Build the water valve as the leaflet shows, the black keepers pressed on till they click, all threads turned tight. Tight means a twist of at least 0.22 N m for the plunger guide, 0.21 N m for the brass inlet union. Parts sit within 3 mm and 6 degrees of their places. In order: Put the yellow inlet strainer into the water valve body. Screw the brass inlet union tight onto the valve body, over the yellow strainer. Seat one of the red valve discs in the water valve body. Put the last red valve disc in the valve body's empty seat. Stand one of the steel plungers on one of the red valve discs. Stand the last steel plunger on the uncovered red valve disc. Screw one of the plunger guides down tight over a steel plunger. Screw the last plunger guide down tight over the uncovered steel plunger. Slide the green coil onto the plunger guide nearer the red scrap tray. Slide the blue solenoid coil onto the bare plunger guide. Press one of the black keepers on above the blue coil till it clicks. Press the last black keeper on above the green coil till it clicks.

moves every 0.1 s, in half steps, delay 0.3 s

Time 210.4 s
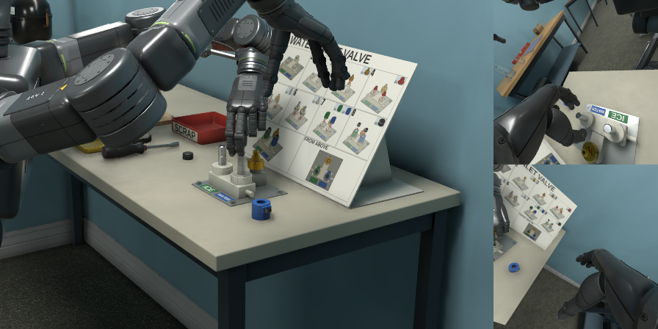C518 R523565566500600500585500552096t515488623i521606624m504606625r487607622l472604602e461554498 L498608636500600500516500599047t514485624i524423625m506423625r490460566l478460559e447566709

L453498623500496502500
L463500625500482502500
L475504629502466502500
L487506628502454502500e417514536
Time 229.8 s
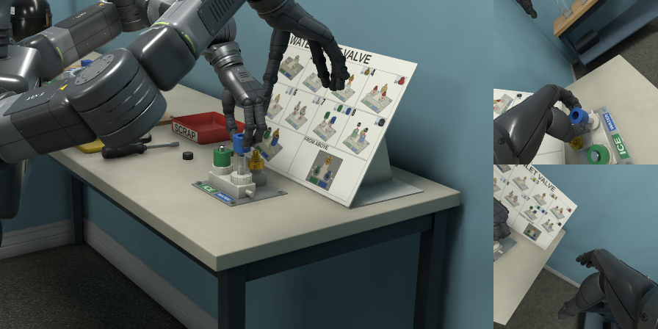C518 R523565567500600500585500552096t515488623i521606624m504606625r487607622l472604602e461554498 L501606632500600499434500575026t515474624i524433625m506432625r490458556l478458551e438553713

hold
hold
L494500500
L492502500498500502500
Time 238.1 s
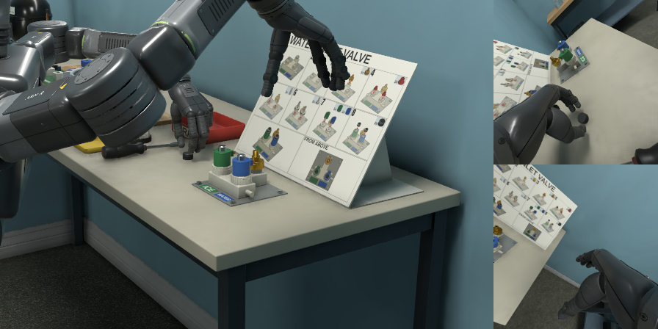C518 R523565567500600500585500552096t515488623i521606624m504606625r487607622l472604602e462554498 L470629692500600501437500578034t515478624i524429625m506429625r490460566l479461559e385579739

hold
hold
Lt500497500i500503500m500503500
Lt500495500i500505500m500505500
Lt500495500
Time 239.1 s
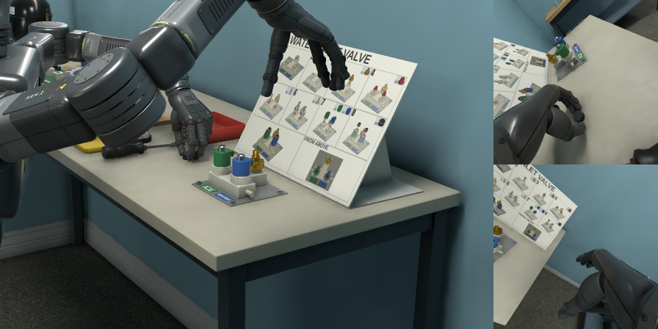C518 R523565567500600500585500552096t515488623i521606624m504606625r487607622l472604602e462554498 L470632692500600500437499578025t515474625i524433625m506434625r490460566l479461559e385579739

Lt500492498i499503499m500503499r500500499l500500499
Lt501485495i499506498m500506497r500500497l500500497
L498496498t502481494i498508497m499509496l501500497
L500486498t501483494r500500497
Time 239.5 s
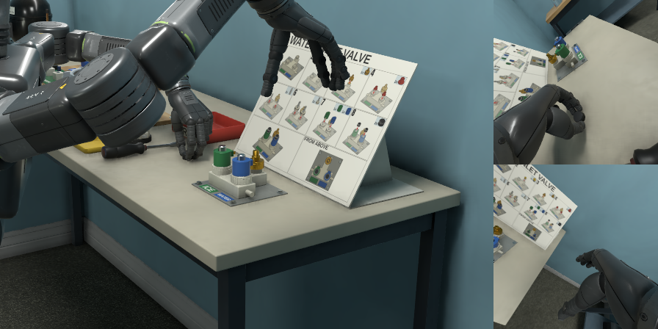C518 R523565567500600500585500552096t515488623i521606624m504606625r487607622l472604602e462554498 L470632692500600501437499578019t515471625i524438626m506438626r490460566l479461559e385579739

L502472496t501483495i498510497m499510496r500500497l501499498
L508450482l501500498e514484502
L513432466r500500497l500500498e530474499
L527422441r500499497l500500498e554464497
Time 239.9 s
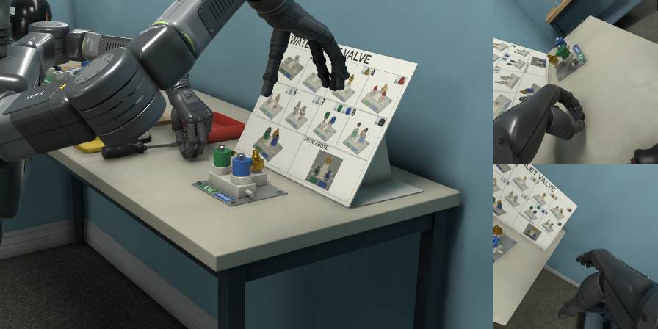C518 R523565567500600500585500552096t515488623i521606624m504606625r487607622l472604602e462554498 L471630692500600500437500578016t516469624i523437625m506438625r490460563l479461556e386579739

L538426421e572454486
L546432407t501482494r500499497l500499498
L548442403
L550448401
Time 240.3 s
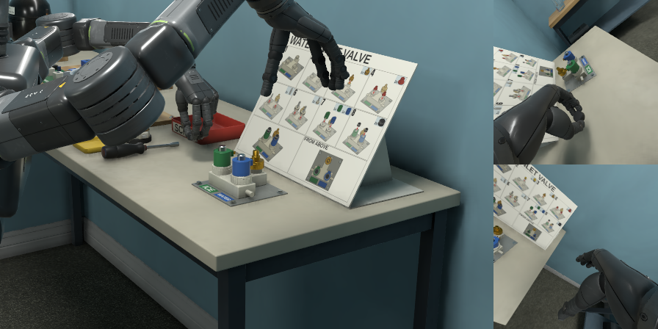C518 R522565567500600500585500552096t515488623i521606624m504606625r487607622l472604602e461554498 L475617683500600501437500578016t515469624i523438625m505439625r490460559l479460554e392574739

L550454399r500499499l500499499e591446456
L552462395e591446446
L550472395e587454440
L550488395498500500500t500483494r500499499l500499499e589470434
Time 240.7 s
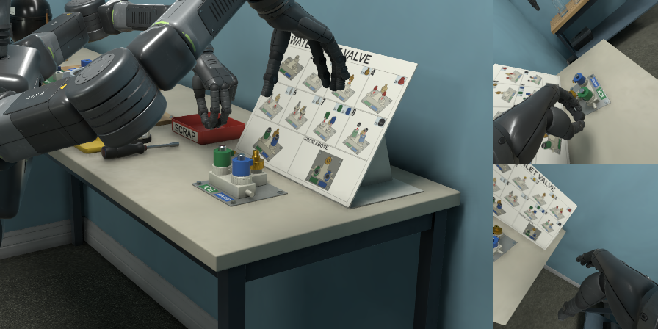C518 R523565567500600500585500552096t515488623i521606624m504606625r487607622l472604602e462554498 L486605662499600501437499578016t515469624i523438625m505439625r490459557l478460552e411564733

L548502403e577474434
L534524429e557492451
L519534460
L508534484
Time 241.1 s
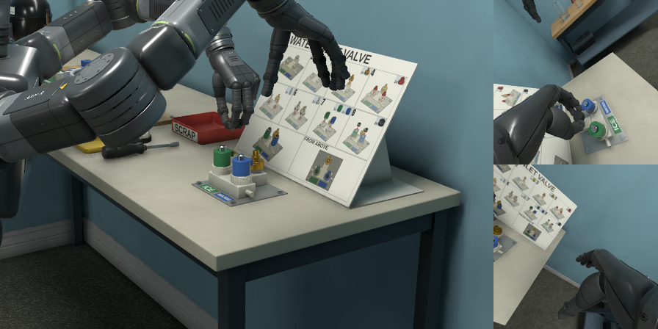C518 R523565567500600500585500552096t515488623i521606624m504606625r487607622l472604602e461554498 L497600640499600500438499578016t515469624i523438625m505439625r490458556l478458551e430554720

L500524496
L498514500
hold
hold
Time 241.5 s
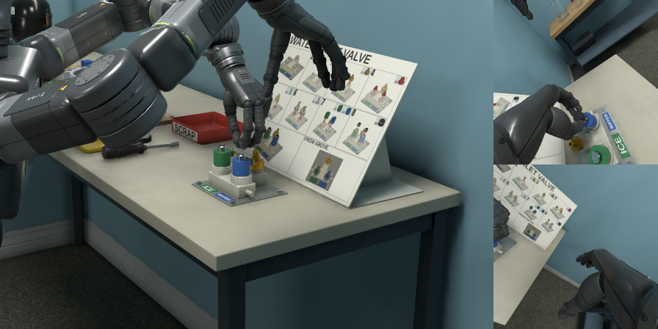C518 R523565566500600500585500552096t515488623i521606624m504606625r487607622l472604602e462554498 L501607632499600500437499578016t515469624i523438625m505439625r490458556l478458551e439553713

hold
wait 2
L496498504
hold
hold
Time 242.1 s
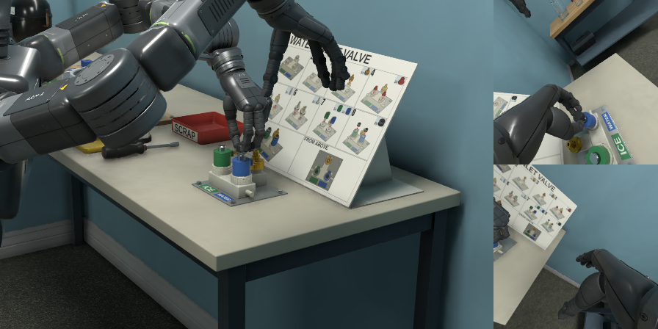C518 R523565566500600500585500552096t515488623i521606624m504606625r487607622l472604602e461554498 L501609632500600500437500578016t515469624i523438625m505439625r490458556l478458551e439554713

hold
L496502500498500498500
L494504500
L494506502498500498500
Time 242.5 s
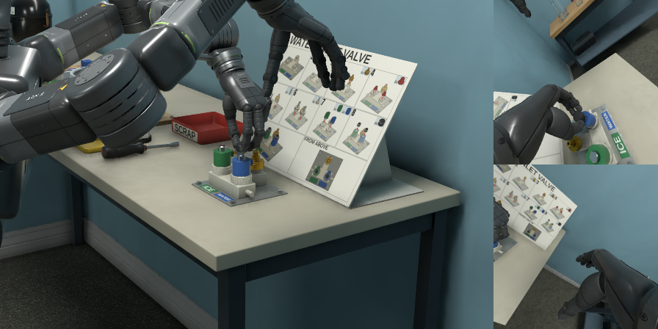C518 R523565567500600500585500552096t515488623i521606624m504606625r487607622l472604602e461554498 L501609632500600500437500578016t515469624i523438625m505439625r490458556l478458551e439554713

L496506502
L498508500
L498508500
L498508500
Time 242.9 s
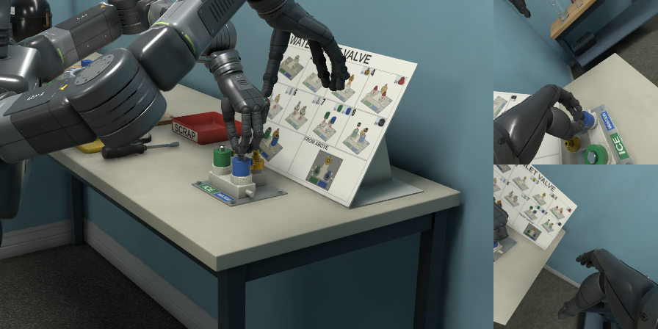C518 R523565567500600500585500552096t515488623i521606624m504606625r487607622l472604602e461554498 L500610632501600499437502578016t515469624i523438625m505439625r490458556l478458551e438555714

L498510500
hold
hold
hold
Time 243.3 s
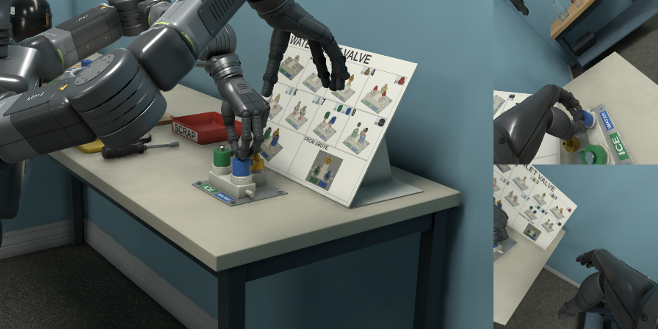C518 R523565567500600500585500552096t515488623i521606624m504606625r487607622l472604602e462554498 L500612632501600499437502578016t515469624i523438625m505439625r490458556l478458551e438556714

Lt500487497i499507498m500507498r500499500
Lt500496499i500502499m500502499
Lt500501500i500499500m500499500r500501500
Lt500501500i500498500m500499500r500501500
Lt500501500i500498500m500498500
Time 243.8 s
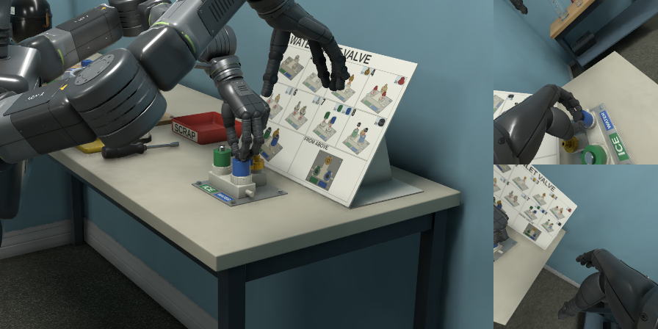C518 R523565567500600500585500552096t515488623i521606624m504606625r487607622l472604602e462554498 L500612632501600499437502578016t514470624i523438625m505438626r490457556l478458551e439556714

Lt500502500i500498500m500498500
Lt500503500i500498500m500497500
hold
Lt501500500i500498500r500501502l500501502
Lr500501506l500501503
L498496502t501499500m501499500l501502506
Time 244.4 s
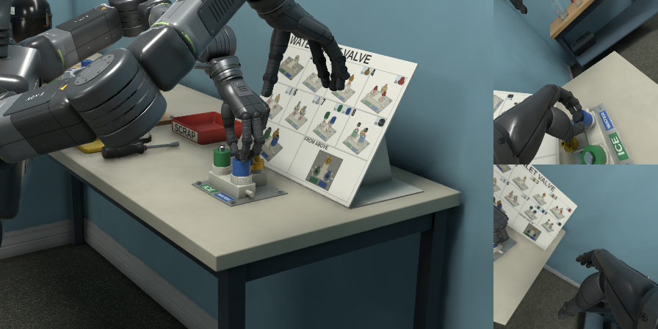C518 R523565567500600500585500552096t515488623i521606624m504606625r487607622l472604602e462554498 L500613632501600499437501578022t514473624i524435625m505435626r490458556l478458551e439556714

L498490502l501501503
L498484500r500500502
L498478500502500500500r500500502l500500502
L500476500502500502500
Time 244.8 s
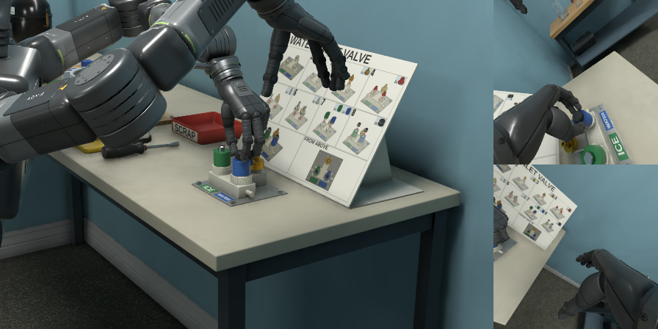C518 R523565567500600500585500552096t515488623i521606624m504606625r487607622l472604602e461554498 L500613632501600499437502578024t515473624i524433625m505434626r491459560l478459553e439556714

L500482500r500500502
Lr500500502l500500502
hold
Lr500500502
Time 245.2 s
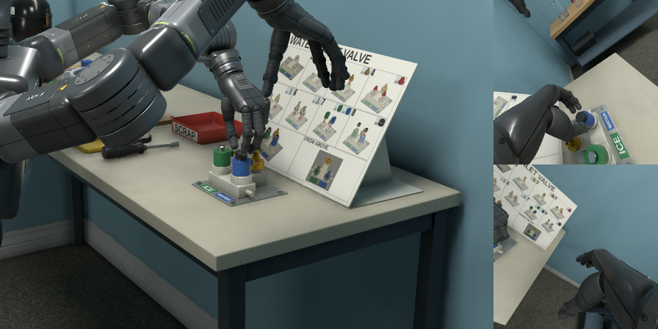C518 R523565567500600500585500552096t515488623i521606624m504606625r487607622l472604602e461554498 L500609632501600499437501578025t515473624i524433625m506433626r490459563l478460556e438555714

Lt500497500i500503500m500504500l501501501
Lt500495500i500505500m500506500
Lt500495500i500505500
Lt500495500i500505500m500506500
Lt500496500i500505500m500506500
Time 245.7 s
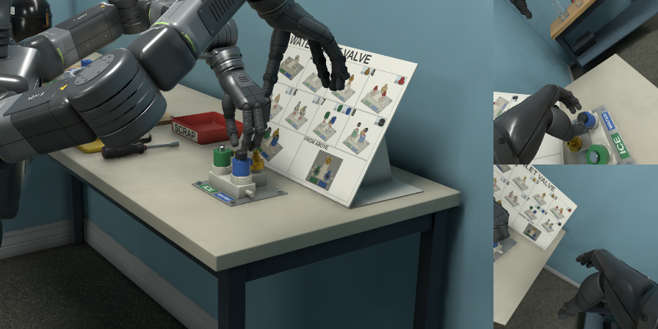C518 R523565567500600500585500552096t515488623i521606624m504606625r487607622l472604602e462554498 L500608632500600499437500578022t515472624i524434625m506435626r491459566l479461559e439555713

Lt500496500i500505500m500506500
Lt500496500i500506500m500506500
Lt500495500i500506500m500506500
Lt500495500i500506500
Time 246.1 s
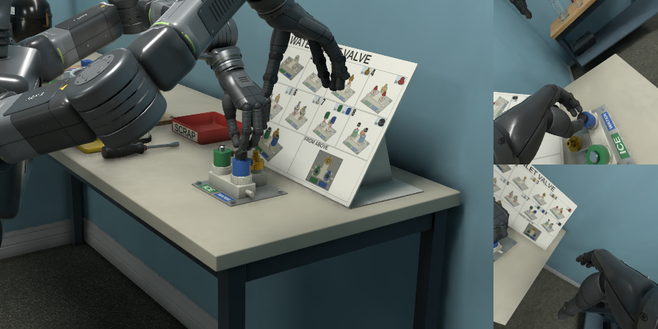C518 R523565567500600500585500552096t515488623i521606624m504606625r487607622l472604602e462554498 L500608632500600499437500578011t515467624i524440626m506441626r491459566l479461560e439555713

Lt500495500i500505500
Li500502499m500502499
L498502500t500495498i499504498m500503498r500500499e502496496
L498508500t500492497i499505498m500504498r499500498l500500498e504496494
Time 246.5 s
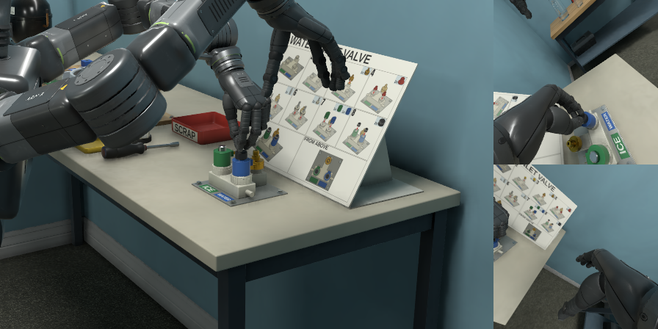C518 R523565567500600500585500552096t515488623i521606624m504606625r487607622l472604602e462554498 L500608632500600499437500578000t515461625i524447626m506449626r491459566l479461560e439555713

L498510500r499500497l500500497
L498512500t501493498r500500497
L498518500t502490497i499502499m499504498r500500497l500500497
L498522500t502488496r500500497
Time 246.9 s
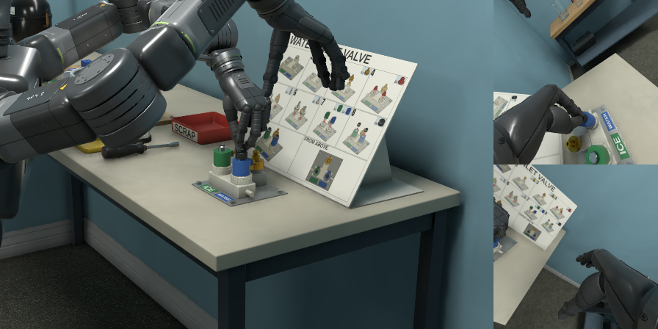C518 R523565567500600500585500552096t515488623i521606624m504606625r487607622l472604602e461554498 L501609632500600499437500578000t514460624i523452625m507450625r490460565l479461559e438554713

L498524502t502488496r500500497l501499498
L500528502t502487496l501499498
L500528502502500502500t502486495i499502499m500503498r500499498
Lr500499498l500499498
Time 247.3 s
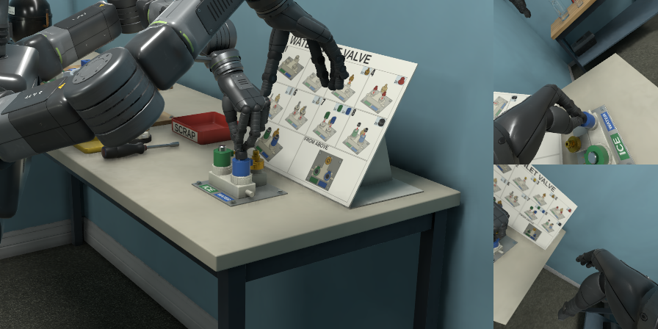C518 R522565567500600500585500552096t515488623i521606624m504606625r487607622l472604602e461554498 L500609632501600499437501578000t514461625i523454624m506452624r490460561l479461555e439554713

hold
Lt503484494i499503498m499504498r500499498
L500524502i500500499l500499499
L500512502t502492497i501494502m500497500r500500501l500500501
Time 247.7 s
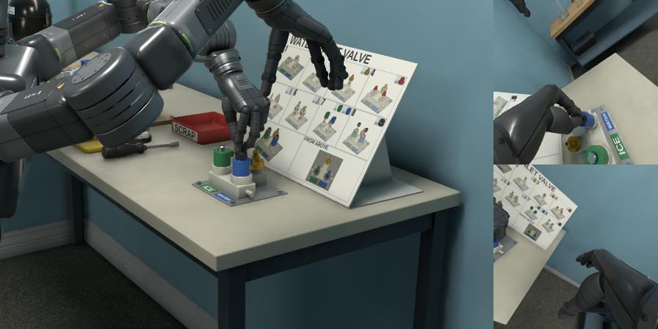C518 R522565567500600500585500552096t515488623i521606624m504606625r487607622l472604602e462554498 L500609632501600500437501578000t514460624i522454624m506452624r490459559l479459553e439554713

L500498506t502506500i502485502m501485502l501502503
L495486530t501516500i502477501m501480501r500501507l500501504
L487476560t501518500i503476500m500481501r500500505l500501503
L476476591t500513500i500484499e437512555
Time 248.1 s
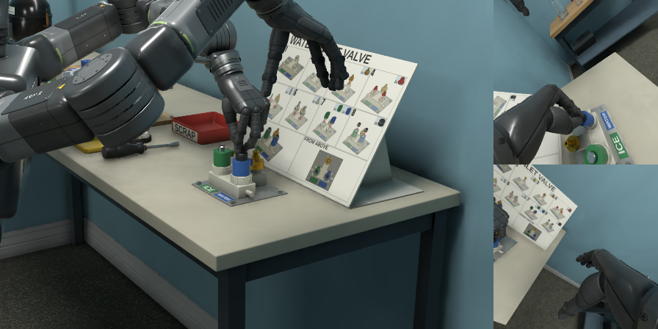C518 R522565567500600500585500552096t515488623i521606624m504606625r487607622l472604602e462554498 L500610632500600500437500578000t514460624i522453624m506450624r490459558l479459553e439555713

L468486611t500506500i499494500r500500502l500500502e427522560
L467496619m500498500e421528558
L471502623l500500502
L473504621r500501501
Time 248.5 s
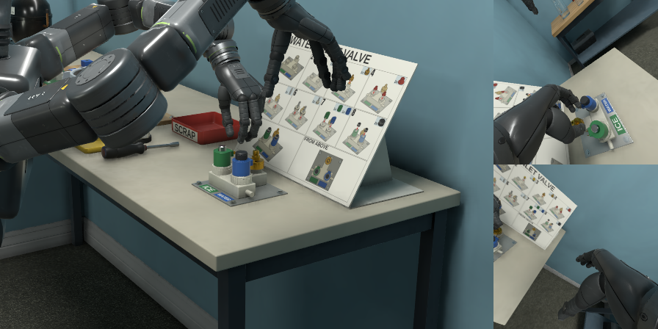C518 R523565566500600500585500552096t515488623i521606624m504606625r487607622l472604602e461554498 L498606646500600500437500578032t515477624i524429625m506430625r490459564l478460556e431556720

L471508621
L471508619l501500501
L471508619e436524519
L471508619
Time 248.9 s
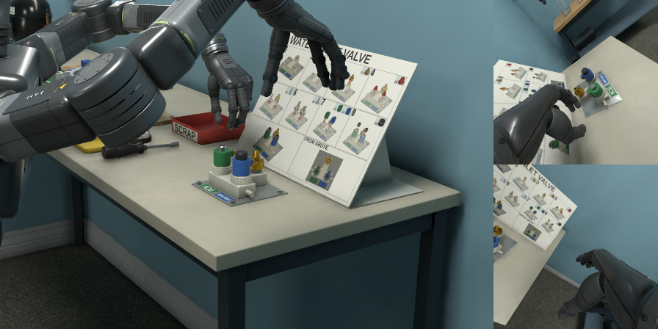C518 R523565567500600500585500552096t515488623i521606624m504606625r487607622l472604602e461554498 L492607672500600499437501578034t515478624i523428625m506428625r490460565l478460558e415564732

L473508617l500501501
L473510619
L471512619
L471512617
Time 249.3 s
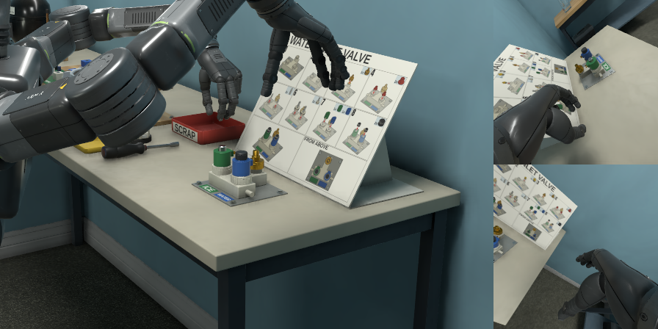C518 R523565567500600500585500552096t515488623i521606624m504606625r487607622l472604602e461554498 L486609697500600499437501578034t515478624i523428625m506428625r490460566l479460559e400570737

L471512617
L473512615e490504502
L473514617e500498502
L473514617e512496500
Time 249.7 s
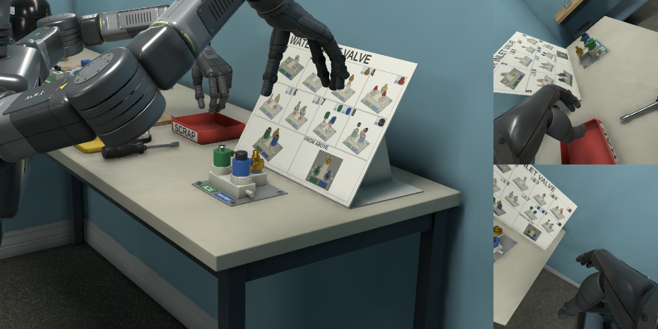C518 R523565567500600500585500552096t515488623i521606624m504606625r487607622l472604602e462554498 L480612723500600499437501578034t515478624i523428625m506428625r490460566l479461560e392575739

L471516617e524496497
L472516613e536496493
L474518605e554494493
L480518584
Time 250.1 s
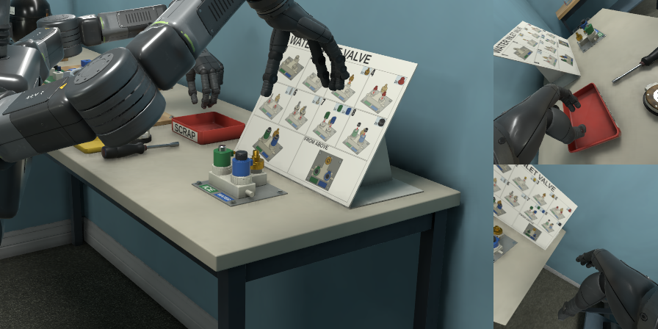C518 R523565567500600500585500552096t515488623i521606624m504606625r487607622l472604602e462554498 L474616748500600499437501578034t515478624i523428625m506428625r490460566l479461560e392575739

L485516562
L491514536
L492514520
hold
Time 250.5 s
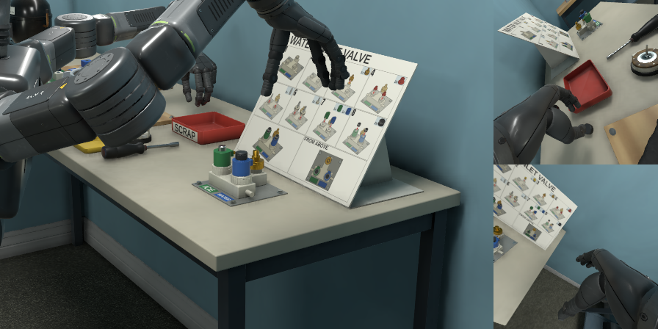C518 R523565567500600500585500552096t515488623i521606624m504606625r487607622l472604602e462554498 L470620769500600499437501578034t515478624i523428625m506428625r490460566l479461560e402574737

L498500500
hold
hold
hold
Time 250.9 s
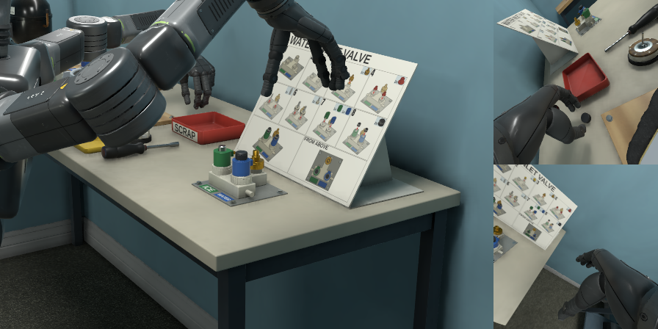C518 R523565567500600500585500552096t515488623i521606624m504606625r487607622l472604602e461554498 L469622773500600500437500578034t515478624i523428625m506428625r490460566l479461560e408576736

hold
hold
L500496494
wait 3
L500508496
L502520494
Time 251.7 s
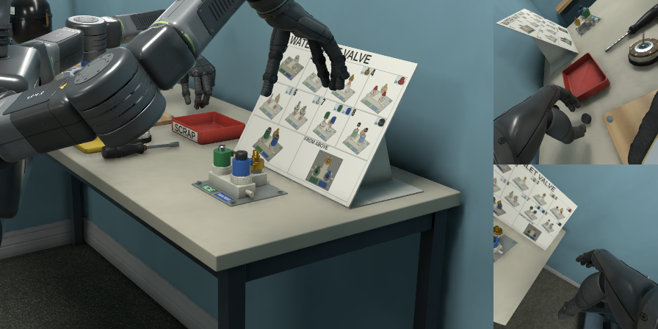C518 R523565567500600500585500552096t515488623i521606624m504606625r487607622l472604602e461554498 L469622772500600500437500578034t515478624i523428625m506428625r490460566l479461560e408575736

L502532496
L500534498
L500530498
L500520496
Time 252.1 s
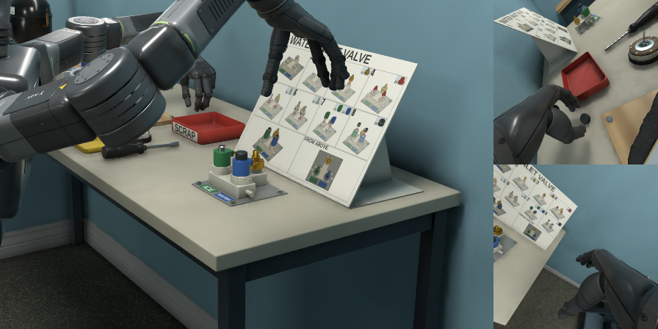C518 R523565567500600500585500552096t515488623i521606624m504606625r487607622l472604602e462554498 L469625772500600500437500578034t515478624i523428625m506428625r490460566l479461560e408576736

L498508496
hold
hold
hold
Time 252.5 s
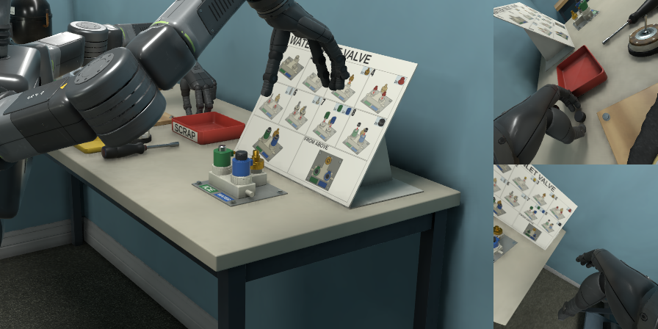C518 R523565567500600500585500552096t515488623i521606624m504606625r487607622l472604602e462554498 L470631772500600500437500578034t515478624i523428625m506428625r490460566l479461560e408579736

Lt500495500i500505500m500504500
hold
Li500505500m500504500
Lt500496500i500505500m500504500
Lt500496500i500505500m500504500
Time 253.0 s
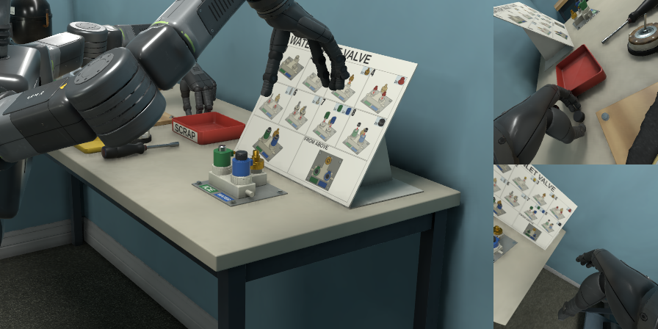C518 R523565567500600500585500552096t515488623i521606624m504606625r487607622l472604602e461554498 L470632772500600500437500578030t515476624i523431625m506430625r490460566l479461560e408579736

Li500505500m500504500
Lt500496500i500506500m500504500
Lt500501500i500501500m500504500
Lm500505500
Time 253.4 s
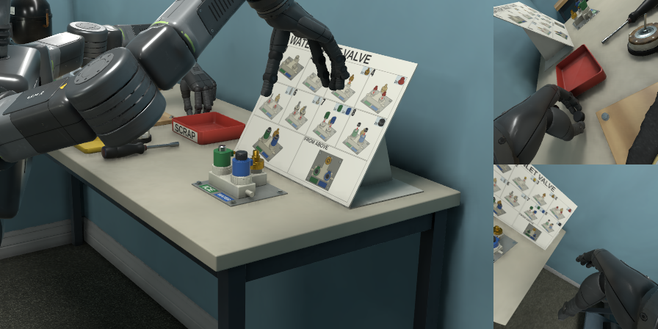C518 R523565567500600500585500552096t515488623i521606624m504606625r487607622l472604602e461554498 L470632772500600500437500578020t515471624i523436626m506435625r490460566l479461560e408579736

L498498498t501497499i500503499m501500500
Lt501489498i499507499m500501499r500499499l500499499
Lt501484496i499508498m500503498r500500497l501500497
L498490496m500505498
